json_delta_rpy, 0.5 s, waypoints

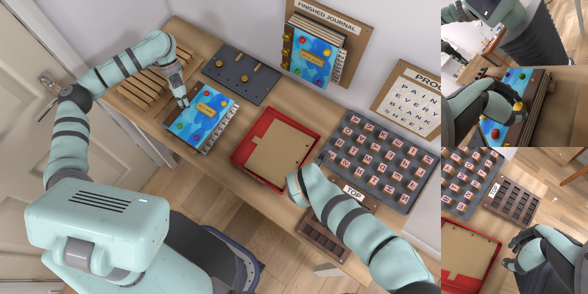R 393 -160 162, 29 64 -71, -28 -65 -71, 20, tips 13 23 104, 20 56 105, 5 56 105. L 485 280 65, 0 0 -100, 52 85 1, 19, tips 17 -23 104, 20 -53 105, 5 -55 105. Base. Camera 163 -223 1029, 24 29 -92, 54 -83 -12

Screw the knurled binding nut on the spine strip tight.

{"right": {"position": {"x": 0.4, "y": 0.2, "z": -0.1}, "rotation": {"roll": 0.2, "pitch": 0.0, "yaw": 0.4}, "thumb": {"thumb_x": 0.0, "thumb_y": -0.8, "thumb_z": -0.1}, "index": {"index_x": 0.9, "index_y": 0.4, "index_z": -0.1}, "middle": {"middle_x": 0.0, "middle_y": 0.6, "middle_z": -0.2}}, "left": {"position": {"x": 0.4, "y": -1.4, "z": 0.5}, "rotation": {"roll": -0.1, "pitch": 0.2, "yaw": 1.4}, "grip": 0.32, "thumb": {"thumb_x": -2.6, "thumb_y": 3.8, "thumb_z": -0.7}, "index": {"index_x": 0.0, "index_y": -3.6, "index_z": 0.1}, "middle": {"middle_x": 0.0, "middle_y": -4.6, "middle_z": 0.0}}}
